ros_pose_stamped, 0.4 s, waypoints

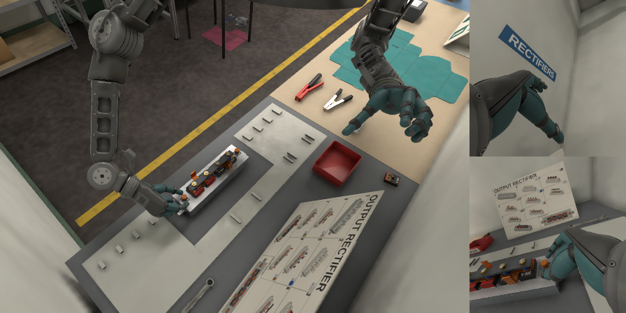R 428 -297 57, -43 65 -63, 83 55 1, 15, tips 15 26 124, 15 68 125, 7 43 72, -10 40 66. L 460 93 445, 77 -61 -15, -50 -44 -75, 96, tips 15 12 123, 21 -106 124, 4 -106 125, -13 -107 122. Base. Camera 800 -137 805, -58 -2 -81, -7 100 3
right_pose: {position: {x: 0.4276, y: -0.2973, z: 0.0570}, orientation: {x: -0.424, y: -0.797, z: -0.206, w: 0.378}}
right_gripper: {position: 0.0150}
right_thumb: {thumb_x: 0.0150, thumb_y: 0.0258, thumb_z: 0.1243}
right_index: {index_x: 0.0154, index_y: 0.0680, index_z: 0.1253}
right_middle: {middle_x: 0.0067, middle_y: 0.0435, middle_z: 0.0721}
right_ring: {ring_x: -0.0099, ring_y: 0.0399, ring_z: 0.0660}
left_pose: {position: {x: 0.4599, y: 0.0929, z: 0.4450}, orientation: {x: -0.548, y: 0.525, z: -0.648, w: 0.060}}
left_gripper: {position: 0.0960}
left_thumb: {thumb_x: 0.0150, thumb_y: 0.0120, thumb_z: 0.1231}
left_index: {index_x: 0.0211, index_y: -0.1057, index_z: 0.1242}
left_middle: {middle_x: 0.0040, middle_y: -0.1062, middle_z: 0.1253}
left_ring: {ring_x: -0.0126, ring_y: -0.1069, ring_z: 0.1215}
base: {forward: 0.0000, left: 0.0000, turn_left: 0.000}

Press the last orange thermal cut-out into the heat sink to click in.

right_pose: {position: {x: 0.4323, y: -0.2920, z: 0.0970}, orientation: {x: -0.414, y: -0.842, z: -0.158, w: 0.307}}
right_gripper: {position: 0.0156}
right_thumb: {thumb_x: 0.0153, thumb_y: 0.0254, thumb_z: 0.1238}
right_index: {index_x: 0.0153, index_y: 0.0678, index_z: 0.1252}
right_middle: {middle_x: 0.0065, middle_y: 0.0434, middle_z: 0.0747}
right_ring: {ring_x: -0.0099, ring_y: 0.0399, ring_z: 0.0661}
left_pose: {position: {x: 0.4602, y: 0.0927, z: 0.4454}, orientation: {x: -0.548, y: 0.526, z: -0.648, w: 0.059}}
base: {forward: 0.0002, left: -0.0001, turn_left: 0.000}
